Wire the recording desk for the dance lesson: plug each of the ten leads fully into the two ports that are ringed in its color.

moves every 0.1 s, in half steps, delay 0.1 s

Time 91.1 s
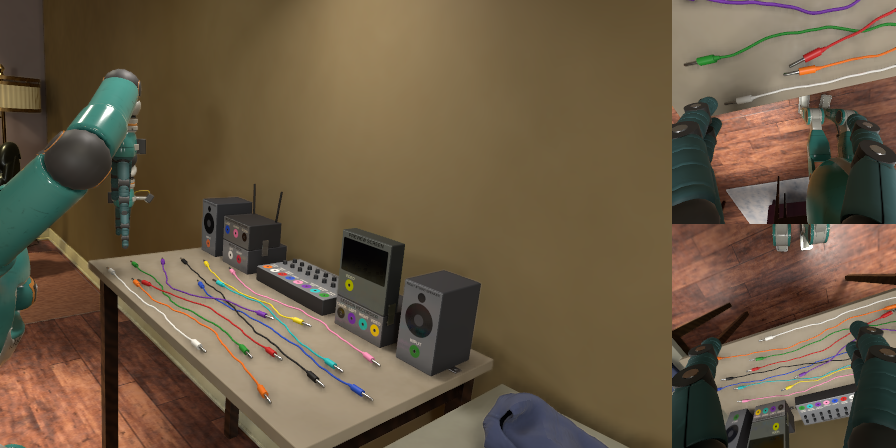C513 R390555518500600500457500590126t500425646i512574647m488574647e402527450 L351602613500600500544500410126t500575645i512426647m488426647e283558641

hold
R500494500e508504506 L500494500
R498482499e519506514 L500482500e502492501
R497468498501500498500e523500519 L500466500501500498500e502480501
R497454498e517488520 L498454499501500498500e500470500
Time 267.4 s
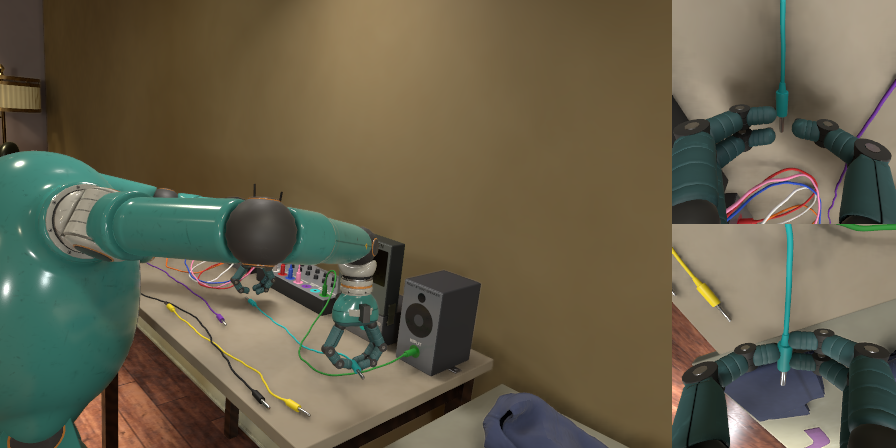C513 R519616471505599489592500540006t500489628i512511629m488511630e480540414 L453629589492599509418499443014t500516629i512485631m488485631e384574602

L507532495500498500500
L501526498
L500520500
L500514500
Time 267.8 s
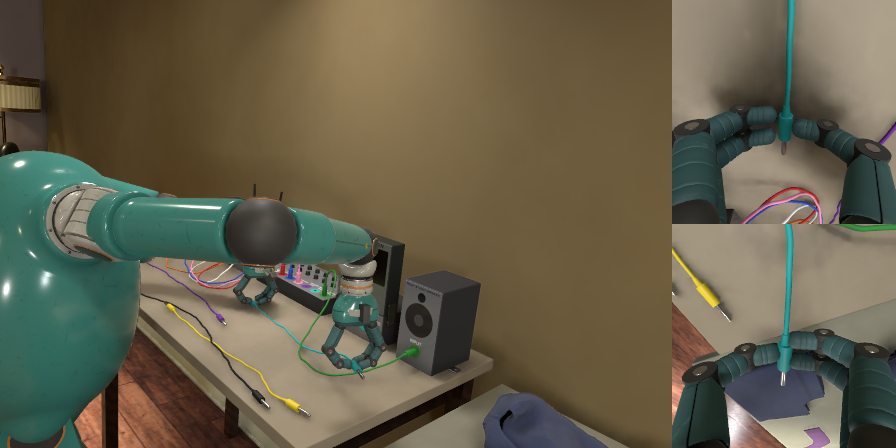C513 R519616471505599489592500540006t500489628i512511629m488511630e480540414 L455636587492599509419499441014t500516629i512485631m488485631e386577599

L500508500
hold
Lt500500501
hold
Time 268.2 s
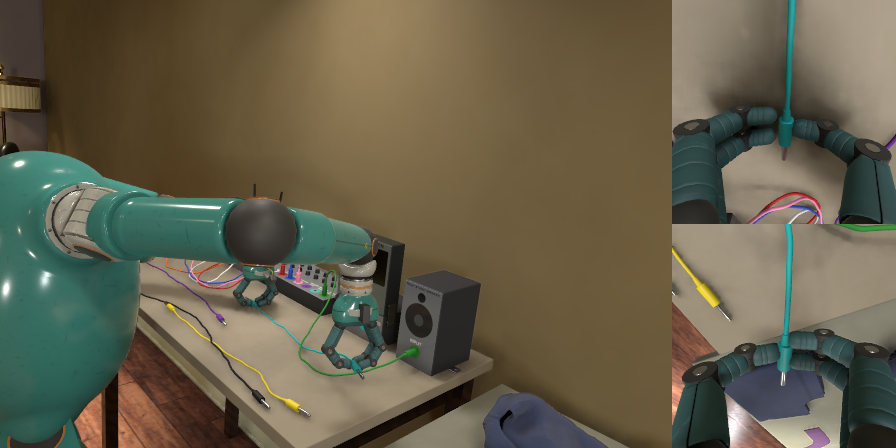C513 R519616471505599489592500540006t500489628i512511629m488511630e480540414 L455637587492599510419500441014t500516629i512486630m488485631e386578599

hold
Li500499502
Li500504501m500505500
hold
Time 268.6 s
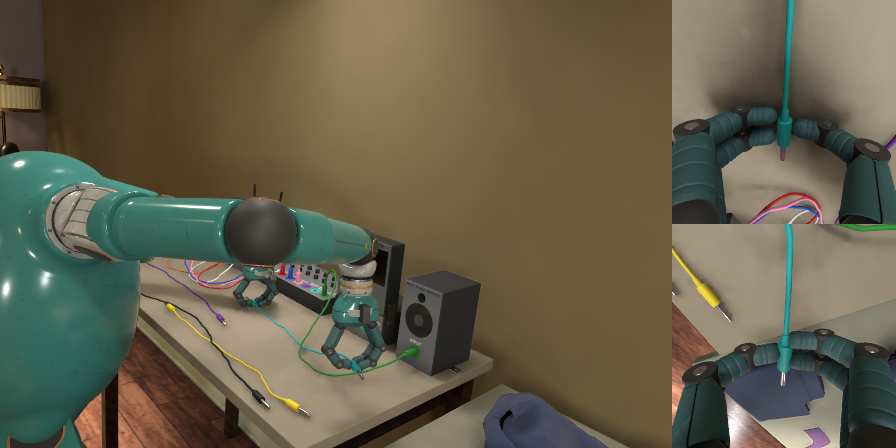C513 R519616471505599489592500540006t500489628i512511629m488511630e480540414 L455637588493599510419500441014t500516630i512486629m488485631e386578599

Lm500505500
Li500504501m500501500
R500500500 Li500504501
hold
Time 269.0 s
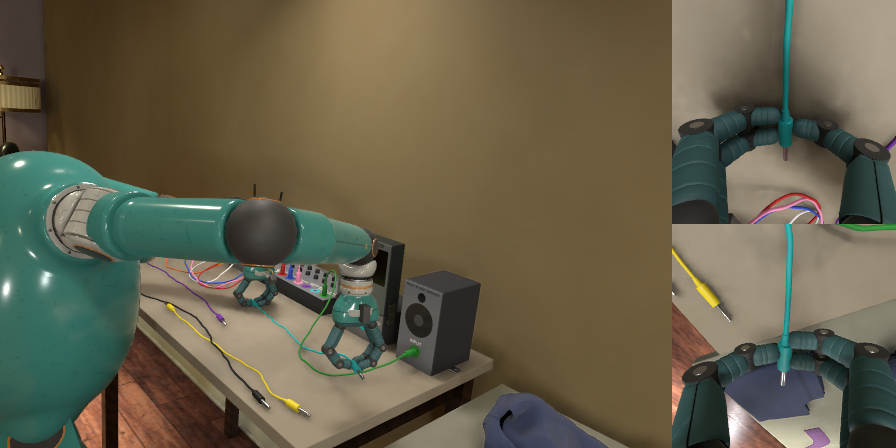C513 R519616471505599489592500540006t500489628i512511629m488511630e480540414 L455637588493599510419500441010t500516630i512489630m488489631e386578599

Lt500494497i500502499m500506497
Lt500487492i500507496m500511494
Lt500481487i500512492m500515490
Lt500483489m500514492
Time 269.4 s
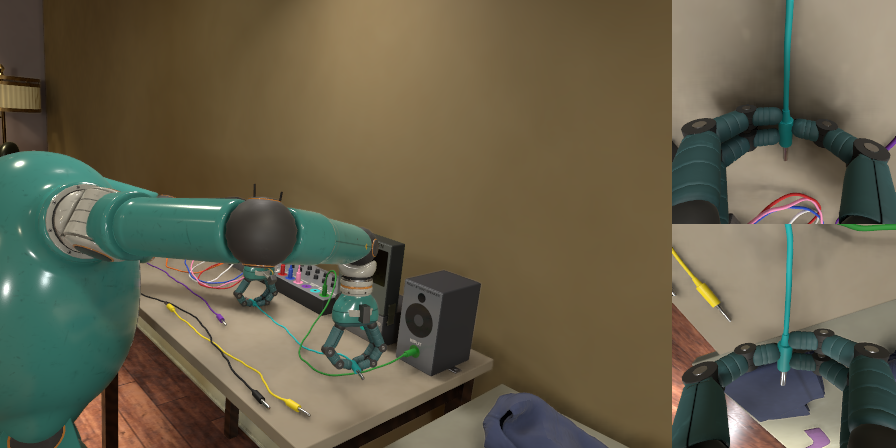C513 R519617471505599489592500540006t500489628i512511629m488511630e480540414 L455637588493599509419500441007t500515629i512490629m488490630e386578599

Li500513493m500515491
Lt500484490m500515492
hold
hold
R500496500 L500498497
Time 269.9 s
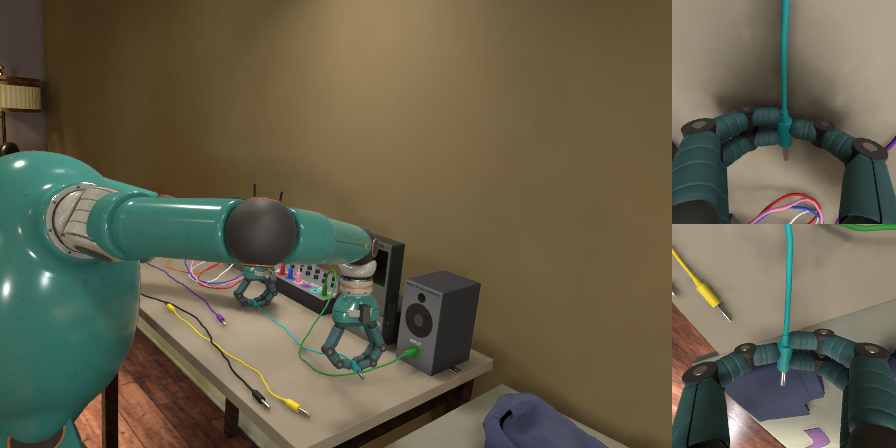C513 R519616471505599489592500540006t500489628i512511629m488511630e480540414 L455637588493599510419500441006t500513628i512490629m488490630e386578599

R500494500 L502490494
R500486500 L508474488
R500480500 L510458482
R500476500 L507446477
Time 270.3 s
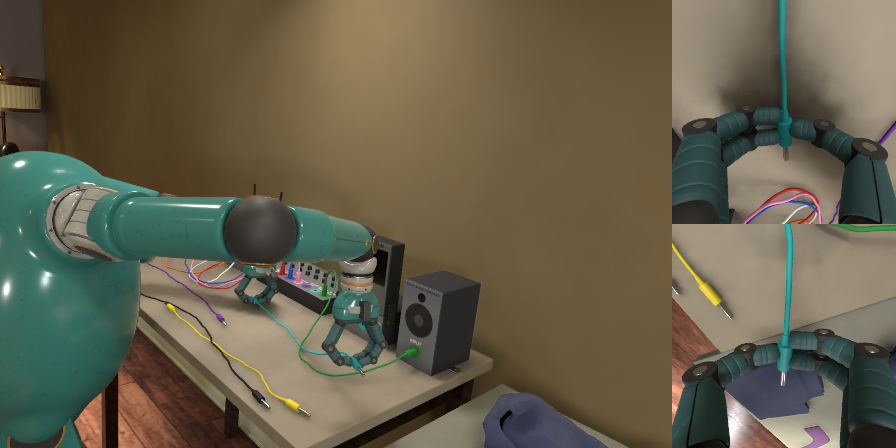C513 R519615471505599489592500540006t500489628i512511629m488511630e479540414 L456635586492599509419499441006t500513629i512490630m488490630e387577598

R500474500 L498440472e510468504
R500472500 L485438466e504456514
R500472500 L473436461e497446521
R500472500 L466434460e494436522
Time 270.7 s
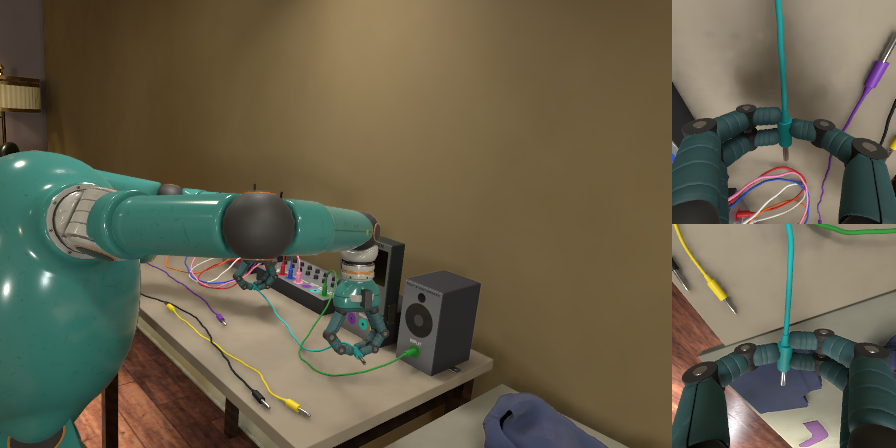C513 R519608471505599489591500540006t500489628i512511629m488511630e479538413 L454620579492599509419499442005t500513629i512490630m488490630e389570599

R500474500 L468434464e494430519
R500474500 L476436473e497426513
R500480500 L483444483e499428507
R502486501 L491456492e499444502
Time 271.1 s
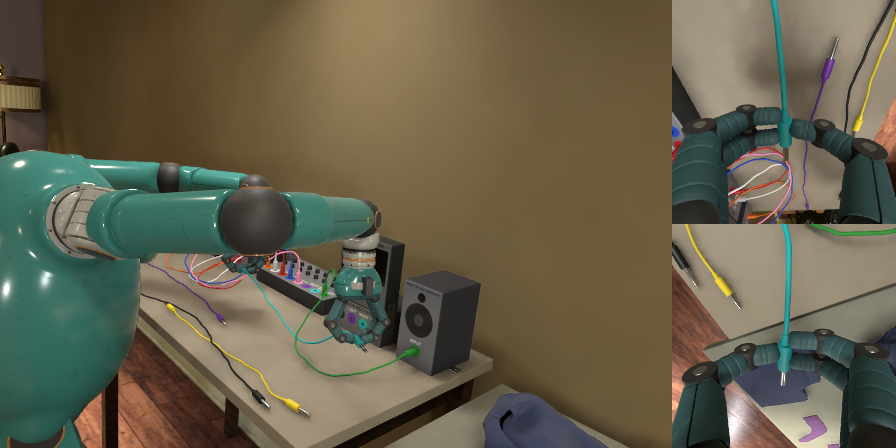C513 R519603471505599489592500540006t500489628i512511629m488511630e478536413 L449608572493599509419499442005t500513629i512490630m488490630e387555603

R500492500 L497472497e500464500
R500496500 L500488500
hold
hold
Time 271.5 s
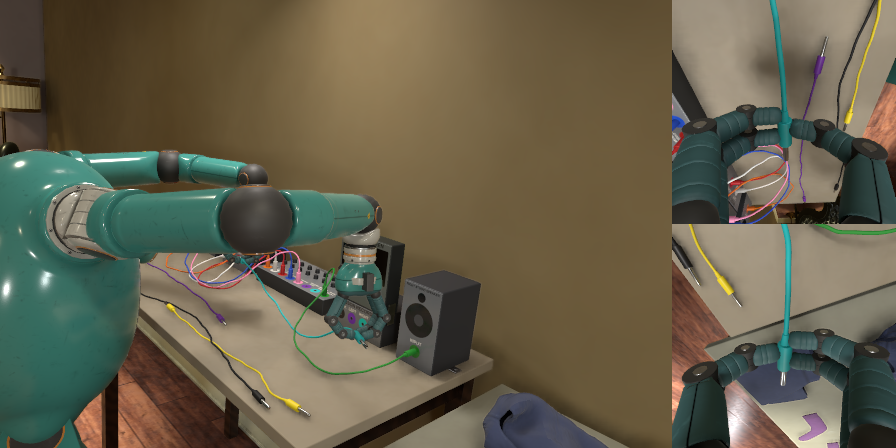C513 R519601471505599489591500540006t500489628i512511629m488511630e478536413 L447601571492599509419499441005t500513629i512490630m488490630e387547604

hold
B499500500
B492501500
L500500500 B482502500
B477503500
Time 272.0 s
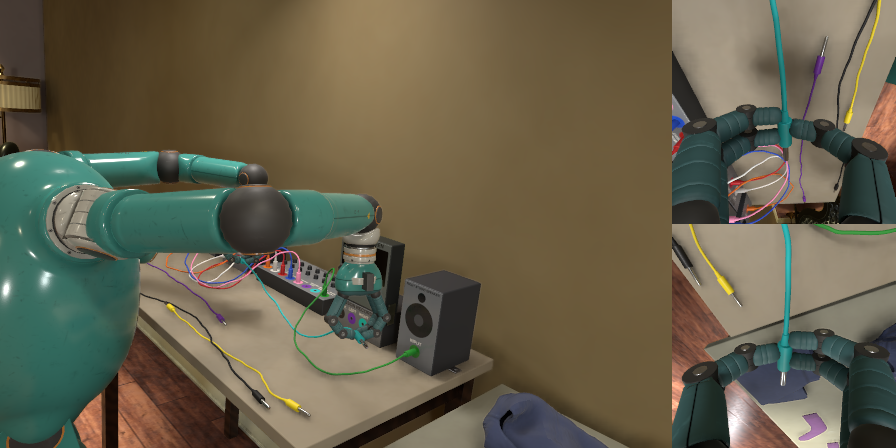C513 R519601471505599489591500540006t500489628i512511629m488511630e477536412 L447601571492599509419499441005t500513629i512490630m488490630e386547603

L494496495501500498500 B483502500
hold
hold
hold
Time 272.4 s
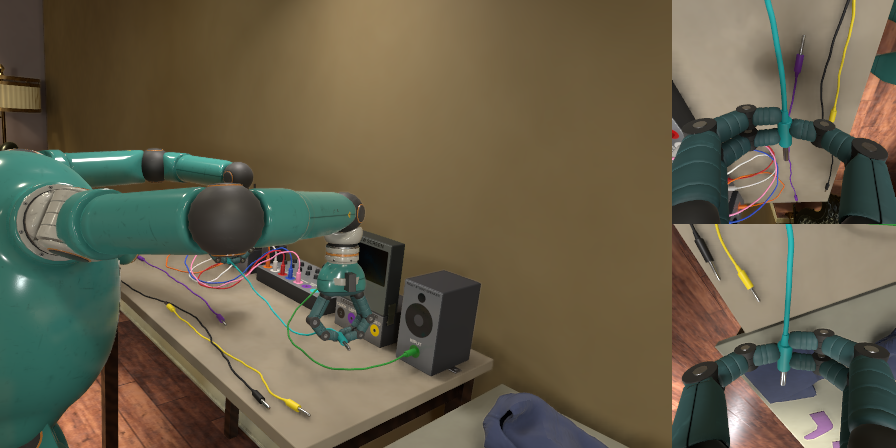C513 R511600465506599489592499540006t500489628i512511629m488511630e471536408 L440600566493599510419500441005t500513629i512490630m488490630e380547599

hold
hold
hold
hold
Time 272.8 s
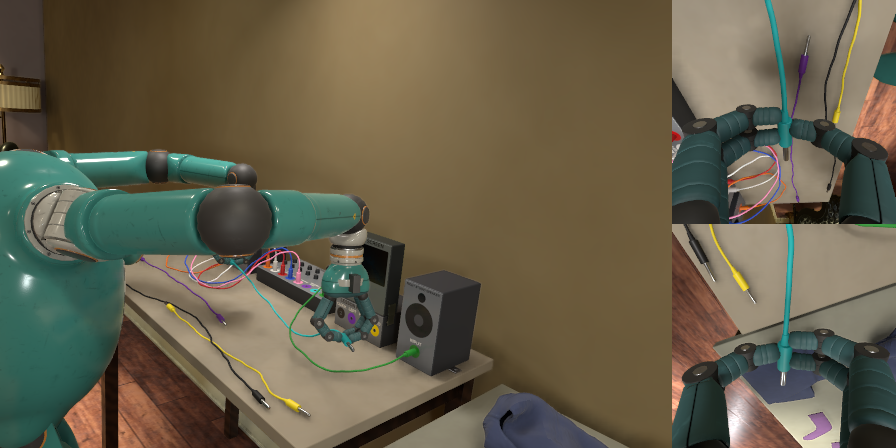C513 R512601466505599489591500540006t500489628i512511629m488511630e472536408 L441601567492599509419499441005t500513629i512490630m488490630e381547599

hold
hold
hold
R500498503500496500500 L501498501500498497500
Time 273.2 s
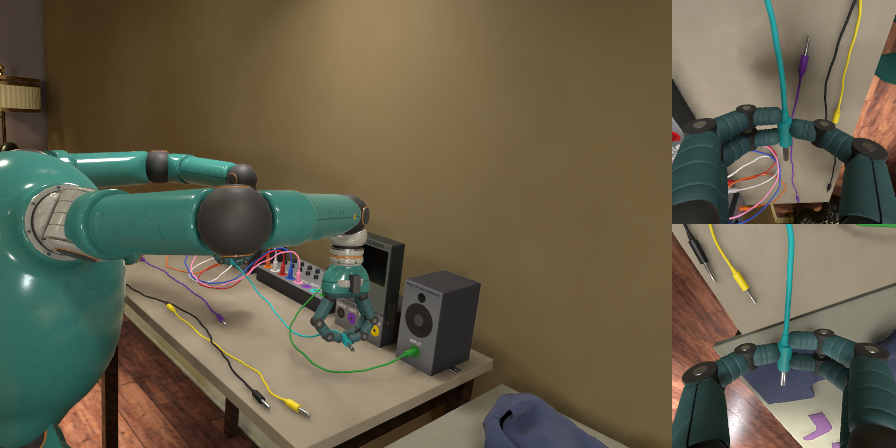C513 R513601466505599489591500540006t500489628i512511629m488511630e472536408 L441601567492599509419499441005t500513629i512490630m488490630e381547599

R501498508500492500500 L506498502500496494500
R501494517500486500500 L510494506496494489500
R500488524500480500500 L516490509496490483500
R501484533500472500500 L521486513496486478500
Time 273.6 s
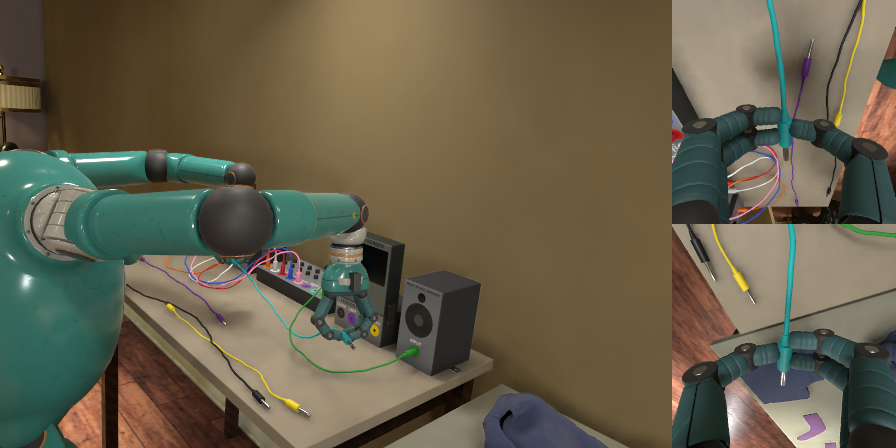C513 R513601467506599489590500544006t500489628i512511629m488511630e472536409 L442601567495599509420501440005t500513629i512490630m488490630e380547600

R502482537500468500500 L525484514494484473500
R501482541500464500500 L528482517492482469500
R503480542500462500500 L529482515492480469500
R501480544500462500500 L529482515492480469500
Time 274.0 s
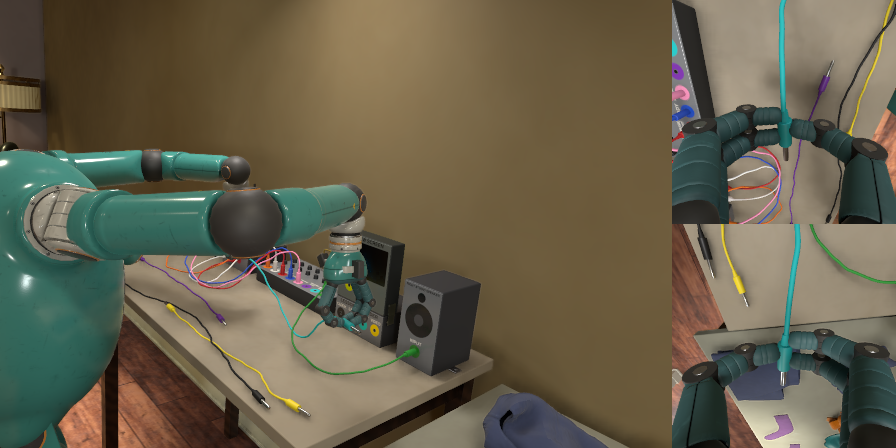C513 R513597475508599490578500562006t500489628i512511629m488511630e475537414 L448597570512599505428512431005t500513629i512490630m488490630e375547604

R501480544500462500500 L529484515495482469500
R501482544499462499500 L529484515495482469500
R502484547500462500500 L531484516492480469500
R502486549500462500500 L532486515492480469500
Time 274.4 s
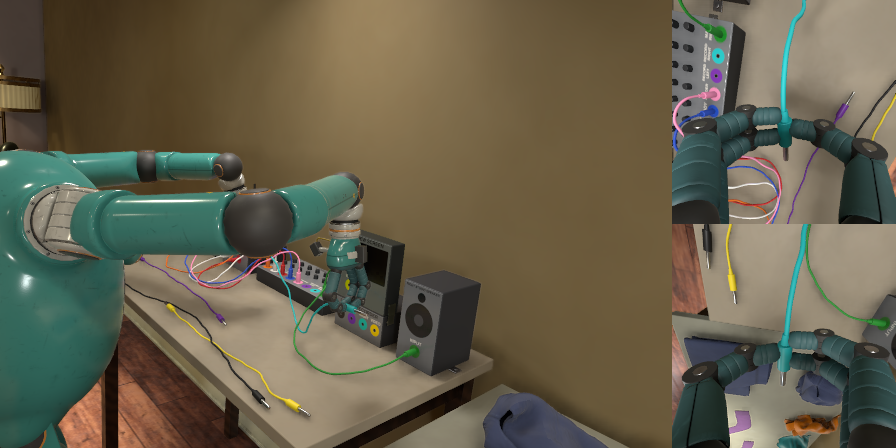C513 R513593484510599493558500582006t500489628i512511629m488511630e478538420 L454593573533594504443523421005t500513629i512491630m488490630e369549608

R502488549500462500500 L531488514494482468500
R501488554500462500500 L531490514494482468500
R501490557501462499500 L532490515494482468500e485516508
R501492557501462499500 L532492515494480471500
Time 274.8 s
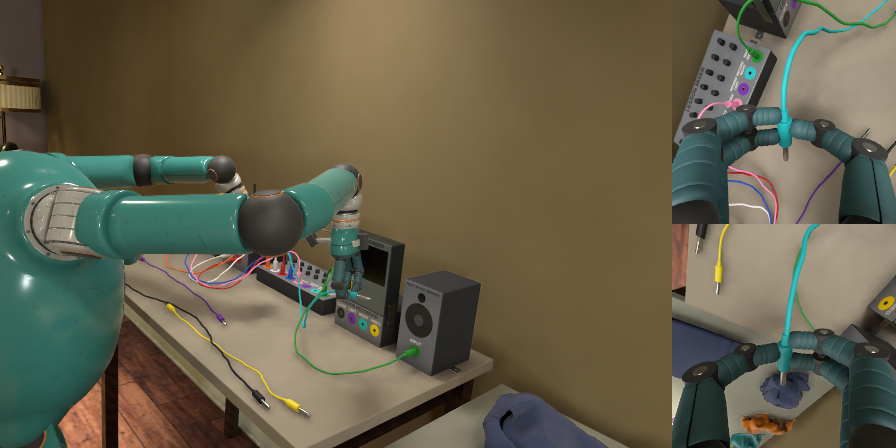C513 R514590495512599496532500595006t500489628i512511629m488511630e481540428 L462590576553585505461530413005t500513629i512491630m488490630e365553611

R501492557500462500500e510498543 L532494515494480471500
R501492557500462500500 L535492512494482468500
R501490557500462500500 L533492513494482468500
R501490557500462500500 L533492513494480468500
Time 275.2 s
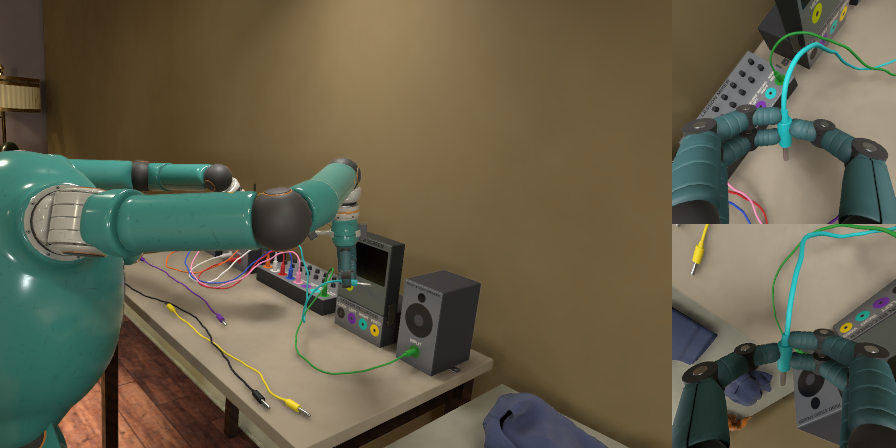C513 R514588509513599500500500600006t500489628i512511629m488511630e484540437 L470588580571569511483532407005t500513629i512491630m488490630e364558611

R501492557500462500500 L533492513494480468500
R502498555501464499500 L532492512494482468500
R502508552501464499500 L532494515494480468500
R500528548500466500500 L535500515492480469500
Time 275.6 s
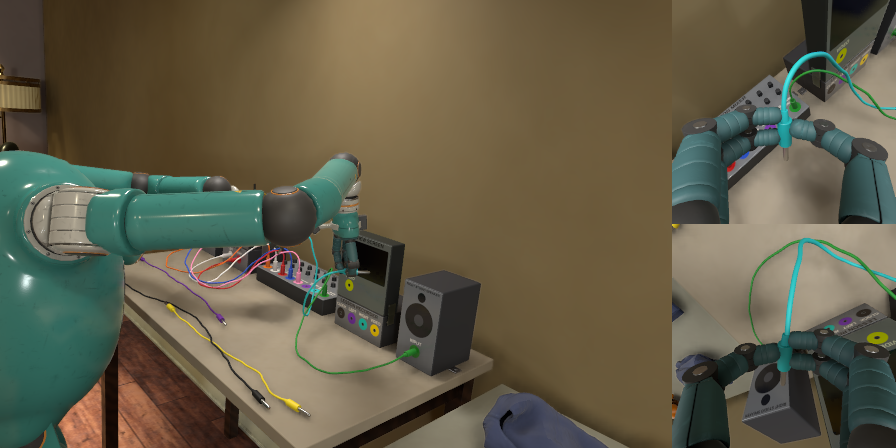C513 R514586521513599504472500596006t500489628i512511629m488511630e485541447 L477586583583552519504529404005t500513629i512491630m488490630e364567610

R498550541500468500500 L538508517494480471500e513550477
R499574534500470500500 L539520519495480469500e512558471
R499590528501470499500 L540532522494482468500e513570464
R497600527500472500500 L541546523494482468500e512584450
